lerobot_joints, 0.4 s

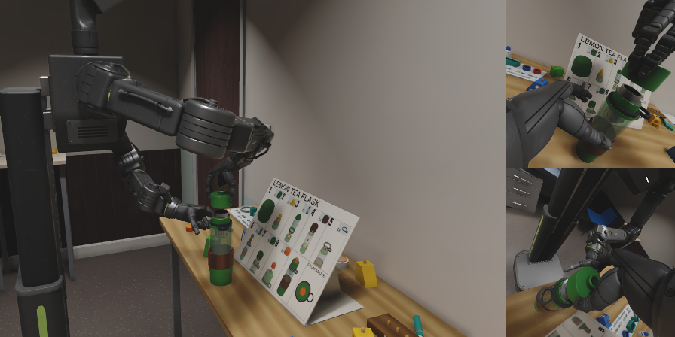R joints 68 64 -85 115 113 -74 -84, 352 -197 246, 0 1 -100, -60 80 1, 51, tips 13 6 105, 20 69 105, 5 70 105, -9 36 47, -18 35 43. L joints 20 16 -90 103 -48 -55 155, 335 -154 144, 25 -87 -42, -96 -27 0, 77, tips 13 6 104, 20 -84 105, 5 -84 105, -8 -33 55, -18 -33 50. Torso joints 924. Base. Camera -9 -1190 586, 40 88 -24, 91 -41 2
{"right_j1.pos": 68.2, "right_j2.pos": 64.3, "right_j3.pos": -84.9, "right_j4.pos": 115.2, "right_j5.pos": 112.8, "right_j6.pos": -73.6, "right_j7.pos": -83.9, "right_grip.pos": 63, "right_thumb_x.pos": 12.5, "right_thumb_y.pos": 5.8, "right_thumb_z.pos": 104.7, "right_index_x.pos": 19.9, "right_index_y.pos": 69.1, "right_index_z.pos": 105.3, "right_middle_x.pos": 5.2, "right_middle_y.pos": 69.5, "right_middle_z.pos": 105.3, "right_ring_x.pos": -8.7, "right_ring_y.pos": 35.8, "right_ring_z.pos": 46.9, "right_little_x.pos": -18.1, "right_little_y.pos": 34.9, "right_little_z.pos": 43.2, "left_j1.pos": 20.4, "left_j2.pos": 16.4, "left_j3.pos": -89.5, "left_j4.pos": 102.8, "left_j5.pos": -48.2, "left_j6.pos": -55.0, "left_j7.pos": 154.6, "left_grip.pos": 96, "left_thumb_x.pos": 12.9, "left_thumb_y.pos": 5.6, "left_thumb_z.pos": 104.4, "left_index_x.pos": 19.8, "left_index_y.pos": -84.2, "left_index_z.pos": 105.4, "left_middle_x.pos": 5.4, "left_middle_y.pos": -84.2, "left_middle_z.pos": 105.2, "left_ring_x.pos": -8.0, "left_ring_y.pos": -33.3, "left_ring_z.pos": 55.4, "left_little_x.pos": -17.9, "left_little_y.pos": -33.1, "left_little_z.pos": 50.0, "t1.pos": 923.7, "forward.pos": 0.0, "left.pos": 0.0, "turn_left.pos": 0.0}

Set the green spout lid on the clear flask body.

{"right_j1.pos": 68.8, "right_j2.pos": 64.9, "right_j3.pos": -86.8, "right_j4.pos": 114.6, "right_j5.pos": 113.0, "right_j6.pos": -73.8, "right_j7.pos": -86.2, "right_grip.pos": 45, "right_thumb_x.pos": 13.1, "right_thumb_y.pos": 26.8, "right_thumb_z.pos": 102.7, "right_index_x.pos": 19.0, "right_index_y.pos": 59.3, "right_index_z.pos": 104.4, "right_middle_x.pos": 5.1, "right_middle_y.pos": 58.5, "right_middle_z.pos": 103.2, "right_ring_x.pos": -8.4, "right_ring_y.pos": 35.6, "right_ring_z.pos": 46.9, "right_little_x.pos": -17.7, "right_little_y.pos": 34.9, "right_little_z.pos": 43.2, "left_j1.pos": 20.3, "left_j2.pos": 16.3, "left_j3.pos": -89.5, "left_j4.pos": 102.7, "left_j5.pos": -48.3, "left_j6.pos": -55.0, "left_j7.pos": 154.7, "left_grip.pos": 96, "left_thumb_x.pos": 12.8, "left_thumb_y.pos": 5.8, "left_thumb_z.pos": 104.4, "left_index_x.pos": 19.9, "left_index_y.pos": -84.2, "left_index_z.pos": 105.4, "left_middle_x.pos": 5.4, "left_middle_y.pos": -84.0, "left_middle_z.pos": 105.2, "left_ring_x.pos": -8.0, "left_ring_y.pos": -33.5, "left_ring_z.pos": 55.1, "left_little_x.pos": -17.7, "left_little_y.pos": -33.2, "left_little_z.pos": 49.6, "t1.pos": 924.4, "forward.pos": 0.0, "left.pos": 0.0, "turn_left.pos": 0.0}
